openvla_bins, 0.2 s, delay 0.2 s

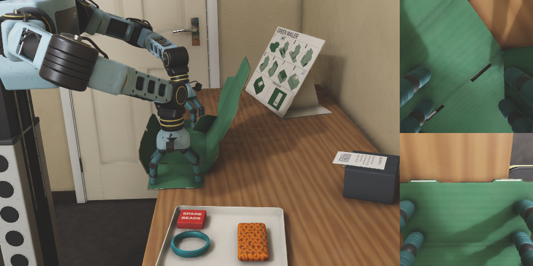R -62 112 1211, 5 94 34, -100 4 4, 99, tips 18 -59 131, 19 57 132, -19 58 131, -19 -55 132. L -39 -29 1540, 18 98 13, 71 -4 -70, 70, tips 19 44 131, 19 -42 131, -19 -43 131, -19 43 131. Base. Camera 534, -5 -94 -34

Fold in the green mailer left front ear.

128 128 128 128 128 128 231 128 128 128 128 128 128 128 128 128 128 128 128 133 121 149 133 147 142 159 128 128 128 128 128 128 128 128 128 128 128 128 128 128 128
